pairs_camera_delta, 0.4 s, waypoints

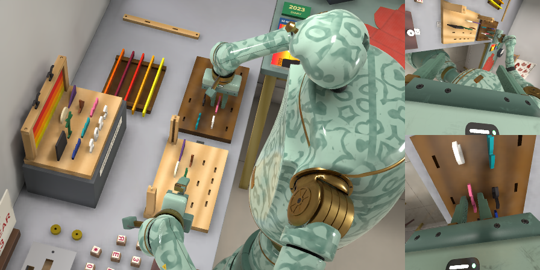R 49 -101 2105, -9 60 79, -97 -23 7, 22. L -54 161 1545, 13 -20 97, 22 -95 -23, 110. Base. Camera 1628, 9 -60 -80

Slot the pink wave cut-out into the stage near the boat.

R: position x=-2 y=+1 z=+1 rotation rx=+0.3 ry=+0.0 rz=+0.1 grip=-22 | L: position x=+0 y=+0 z=+1 rotation rx=-0.1 ry=-0.3 rz=+0.2 | base forward=+0 left=+0 turn_left=+0.0
